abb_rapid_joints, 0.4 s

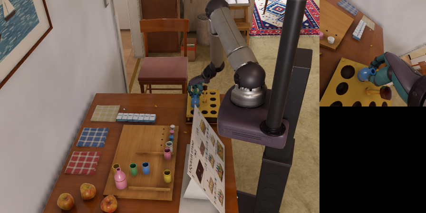R joints 50 63 -9 103 -77 -39 28, 386 -325 121, 0 0 -100, 100 3 0, 15, tips 16 31 124, 24 62 125, 6 61 125, -10 43 56, -22 42 51. Torso joints 837. Base. Camera -72 1106 1200, 34 -72 -61, -92 -38 -7
MoveAbsJ [50.5,62.7,-9.3,102.5,-77.1,-38.8,27.5], vmax, fine, tool0;
g_MoveTo 15.5;
Set_thumb [15.5,30.8,124.3];
Set_index [23.7,62.0,125.5];
Set_middle [6.3,60.5,124.5];
Set_ring [-9.7,43.0,55.7];
Set_little [-22.1,42.0,51.0];
Set_torso [836.9];
Set_base [0.0,0.0,0.0];

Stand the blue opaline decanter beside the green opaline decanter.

MoveAbsJ [49.1,58.3,-9.2,106.3,-77.2,-38.0,28.5], vmax, fine, tool0;
g_MoveTo 35.4;
Set_thumb [15.4,18.2,124.4];
Set_index [23.9,74.6,125.5];
Set_middle [6.7,74.2,124.7];
Set_ring [-9.8,41.9,57.7];
Set_little [-22.1,42.0,54.0];
Set_base [0.1,0.0,0.0];
